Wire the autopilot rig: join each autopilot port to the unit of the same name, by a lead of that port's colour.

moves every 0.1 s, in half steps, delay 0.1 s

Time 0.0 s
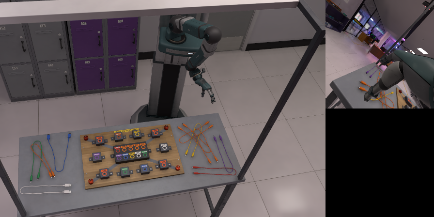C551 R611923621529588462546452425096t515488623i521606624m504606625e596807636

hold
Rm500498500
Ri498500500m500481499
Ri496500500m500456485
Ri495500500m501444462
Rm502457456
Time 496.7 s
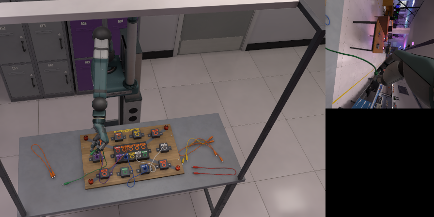C551 R449883483452568444572494431001t513535624i516557625m506545564e447800605

R527526509522516474500t501505499
R530526508521518473500
R530528508521520473500
R528528507518520473500
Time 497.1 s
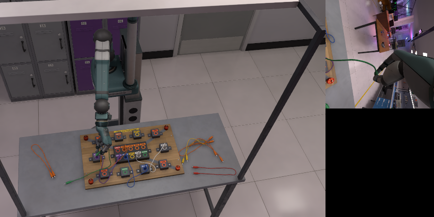C551 R455889486462584462562493422001t513535624i516557625m506545565e448802603

R527528504513522473500
R529528506512524472500
R529528506510524471500
R526528506507524472500
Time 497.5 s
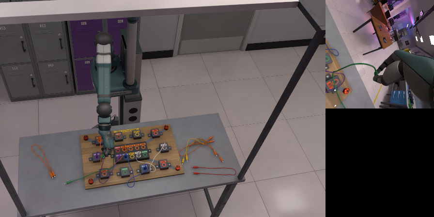C551 R461896487474594477547492412001t513535624i516557625m506545565e449805600

R524528507504526473500
R524528507503526471500
R524528507503526471500
R524528507503526471500
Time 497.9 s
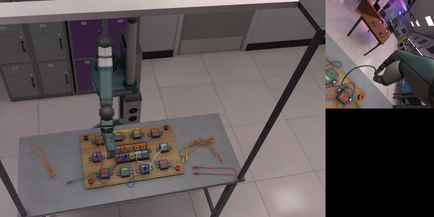C551 R467902489491598485528488405001t513535624i516557625m506545565e451806598

R522528506503526471500
R519526507502524473500
R513516505500514484500
R505506503
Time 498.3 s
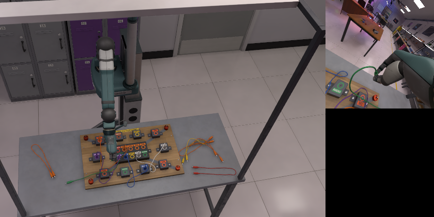C551 R472908490508599487507486401001t513535624i516557625m506545565e452808596

hold
R499500502500500500500
R502502501501502498500
R508512502500510488500
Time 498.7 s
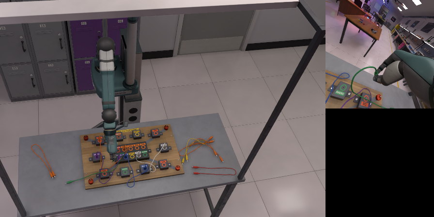C551 R473909491510599487504486401001t513535624i516557625m506545565e452808596

R515524506501520478500
R518530508503526471500
R520530509504526470500
R520530509503526471500
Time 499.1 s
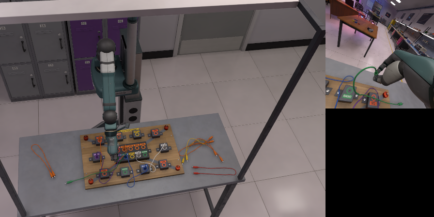C551 R476913492522597486490488401001t513535624i516557625m506545565e453810594

R521534512503524471500
R521534512503524471500
R520532509504524470500
R519534511503524471500
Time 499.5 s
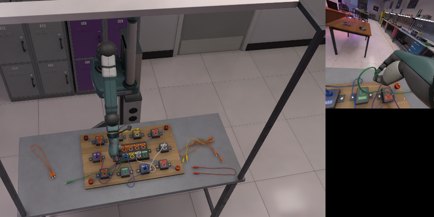C551 R481920494539591483471494405001t513535624i516557625m506545565e455812592

R517532510503522474500
R513524510503516479500
R509516508501512487500
R505506503501506494500
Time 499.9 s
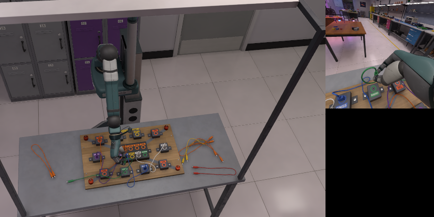C551 R485926495552583478456504410001t513535624i516557625m506545565e457815589

R502502501501502498500
hold
hold
hold
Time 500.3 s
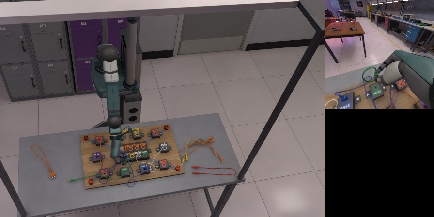C551 R486927496554581477454505411001t513535624i516557625m506545565e457816589

hold
hold
R498498499
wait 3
R500508500
R498518499
R498534496
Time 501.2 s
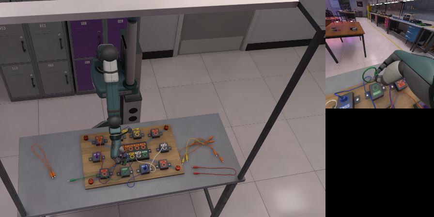C551 R486927495554581477454505411001t513535624i516557625m506545565e457816588

R496546495
R496552495
R496550495
R496538495
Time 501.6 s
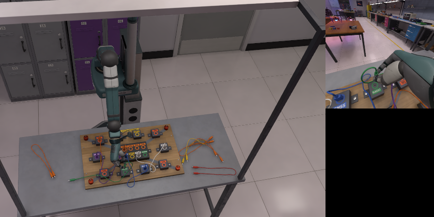C551 R485936495553581477454505412001t513535624i516557625m506545565e458822584

R497526498500502500500
R498512499
hold
hold
